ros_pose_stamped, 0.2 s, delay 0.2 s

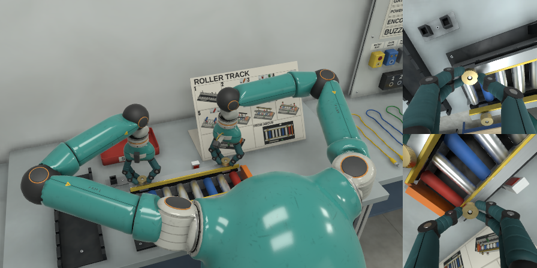R 397 -14 110, -1 0 -100, 69 72 -1, 21, tips 0 -20 146, 12 17 146, -12 18 146. L 395 262 110, 1 1 -100, -36 -93 -1, 21, tips 0 21 145, 12 -17 146, -12 -17 146. Base. Camera -526 367 1003, 75 -24 -62, -30 -95 0
right_pose: {position: {x: 0.3968, y: -0.0137, z: 0.1096}, orientation: {x: -0.375, y: -0.927, z: 0.003, w: 0.003}}
right_gripper: {position: 0.0207}
right_thumb: {thumb_x: 0.0000, thumb_y: -0.0204, thumb_z: 0.1458}
right_index: {index_x: 0.0115, index_y: 0.0172, index_z: 0.1463}
right_middle: {middle_x: -0.0115, middle_y: 0.0175, middle_z: 0.1464}
left_pose: {position: {x: 0.3946, y: 0.2621, z: 0.1098}, orientation: {x: -0.983, y: 0.185, z: -0.003, w: 0.006}}
left_gripper: {position: 0.0210}
left_thumb: {thumb_x: 0.0000, thumb_y: 0.0211, thumb_z: 0.1449}
left_index: {index_x: 0.0115, index_y: -0.0168, index_z: 0.1460}
left_middle: {middle_x: -0.0115, middle_y: -0.0173, middle_z: 0.1460}
base: {forward: 0.0000, left: 0.0000, turn_left: 0.000}

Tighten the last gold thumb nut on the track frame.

right_pose: {position: {x: 0.3975, y: -0.0127, z: 0.1108}, orientation: {x: -0.741, y: -0.672, z: 0.002, w: 0.003}}
right_gripper: {position: 0.0057}
right_thumb: {thumb_x: 0.0000, thumb_y: -0.0078, thumb_z: 0.1415}
right_index: {index_x: 0.0115, index_y: 0.0104, index_z: 0.1442}
right_middle: {middle_x: -0.0115, middle_y: 0.0096, middle_z: 0.1437}
left_pose: {position: {x: 0.3935, y: 0.2627, z: 0.1109}, orientation: {x: -0.807, y: 0.591, z: -0.001, w: 0.006}}
left_gripper: {position: 0.0060}
left_thumb: {thumb_x: 0.0000, thumb_y: 0.0110, thumb_z: 0.1415}
left_index: {index_x: 0.0115, index_y: -0.0095, index_z: 0.1436}
left_middle: {middle_x: -0.0115, middle_y: -0.0086, middle_z: 0.1434}
